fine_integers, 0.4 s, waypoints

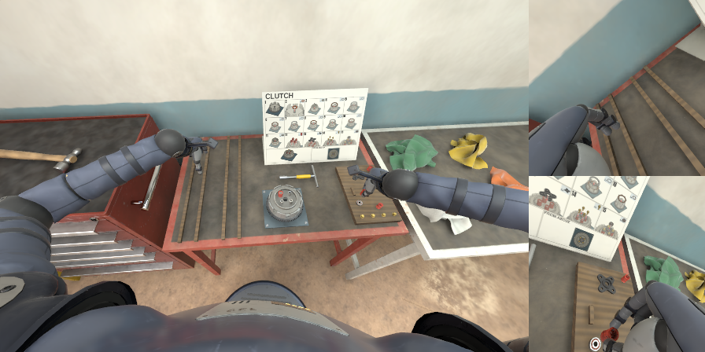R 487 -311 913, 0 0 -100, 93 -37 0, 5, tips 15 33 124, 16 59 125, 7 45 63, -10 42 56, -22 41 51. L 560 277 928, 0 0 -100, -99 -15 0, 84, tips 15 3 125, 24 -97 126, 6 -97 125, -10 -40 66, -22 -39 60. Base. Camera 122 6 1475, 58 5 -82, 8 -100 0
48676,-31148,91318,25945,17648,9,454,1483,3272,12417,1613,5914,12538,680,4539,6279,-1014,4242,5603,-2170,4147,5095,56050,27661,92818,23768,-20514,11,8443,1465,274,12453,2377,-9662,12555,626,-9676,12542,-994,-4032,6603,-2159,-3940,5962,0,0,0

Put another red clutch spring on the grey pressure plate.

46169,-16615,92563,27163,15772,-38,0,1584,4478,12030,1754,4762,12166,676,4470,6340,-1060,4210,5640,-2129,4145,5091,56072,27688,92809,23765,-20513,17,8398,1470,219,12456,2368,-9585,12555,621,-9666,12540,-995,-4026,6565,-2153,-3937,5943,4,2,-4
